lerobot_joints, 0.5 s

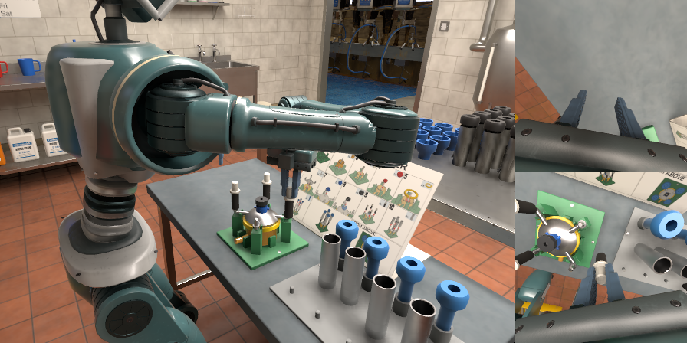R joints 86 39 -95 120 -97 85 52, 364 -115 204, 0 0 -100, 51 -86 0, 15. L joints 92 72 -116 116 80 -68 -82, 369 330 134, 0 0 -100, 79 -62 0, 46. Torso joints 434. Base. Camera -132 -722 601, 50 76 -40, 84 -55 1
{"right_j1.pos": 85.8, "right_j2.pos": 38.8, "right_j3.pos": -95.1, "right_j4.pos": 120.2, "right_j5.pos": -96.5, "right_j6.pos": 85.2, "right_j7.pos": 51.5, "right_grip.pos": 14, "left_j1.pos": 91.8, "left_j2.pos": 71.7, "left_j3.pos": -115.7, "left_j4.pos": 116.2, "left_j5.pos": 79.6, "left_j6.pos": -68.4, "left_j7.pos": -81.9, "left_grip.pos": 42, "t1.pos": 434.3, "forward.pos": 0.0, "left.pos": 0.0, "turn_left.pos": 0.0}

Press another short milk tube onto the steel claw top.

{"right_j1.pos": 85.3, "right_j2.pos": 25.6, "right_j3.pos": -93.8, "right_j4.pos": 104.4, "right_j5.pos": -95.5, "right_j6.pos": 85.4, "right_j7.pos": 48.7, "right_grip.pos": 0, "left_j1.pos": 91.8, "left_j2.pos": 71.7, "left_j3.pos": -115.7, "left_j4.pos": 116.2, "left_j5.pos": 79.7, "left_j6.pos": -68.4, "left_j7.pos": -81.9, "left_grip.pos": 42, "t1.pos": 434.3, "forward.pos": 0.0, "left.pos": 0.0, "turn_left.pos": 0.0}
